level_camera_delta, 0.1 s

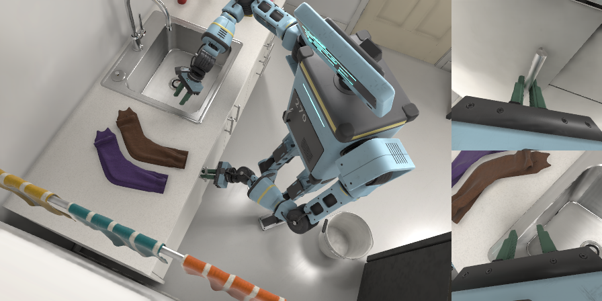R -113 1202 816, -50 80 -33, -54 1 84, 41. L 4 1412 547, -86 47 20, 22 0 97, 12. Base. Camera 2173, 7 90 43, 100 -7 0

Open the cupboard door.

R501500500500500500500 L513500493500500500489 B500500500
